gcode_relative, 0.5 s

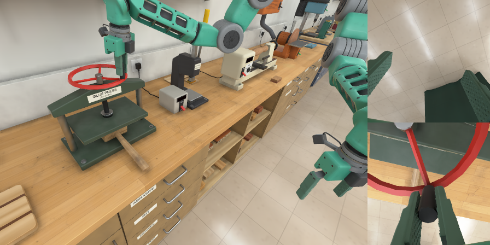R 40 -595 1202, -4 -10 -99, -92 39 0, 19. L 476 -25 1070, 0 0 -100, 0 100 0, 104. Base. Camera 711 -456 1499, -78 13 -61, 11 99 7

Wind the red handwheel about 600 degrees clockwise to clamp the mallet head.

T1 G91 G1 X53.3 Y-75.8 Z-0.4 A0.3 B-0.1 C-50.0 S0.0
